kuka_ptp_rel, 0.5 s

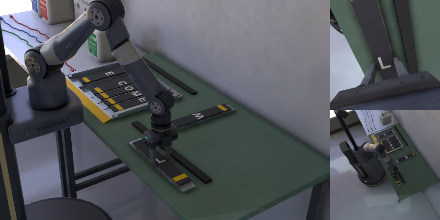R joints 64 56 81 0 43 -154, 275 -442 29, 0 0 -100, 100 0 0, 49. Torso joints 556. Base. Camera -513 -1577 1026, 50 71 -50, 82 -57 2

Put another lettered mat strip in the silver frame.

PTP_REL {A1 -5.46, A2 -10.86, A3 8.91, A4 -0.06, A5 1.85, A6 13.36}
GRIP(39.7)
